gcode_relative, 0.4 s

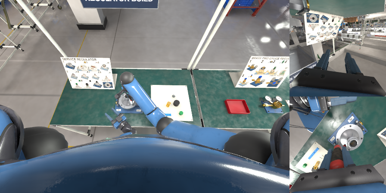R 439 103 235, 0 0 -100, 59 81 0, 30. L 346 257 176, 65 76 3, -75 63 22, 49. Base. Camera 92 1 942, 45 1 -89, 2 -100 0

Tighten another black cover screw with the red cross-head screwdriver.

T1 G91 G1 X-1.3 Y-1.6 Z-0.1 A-0.1 B0.2 C-44.5 S0.8
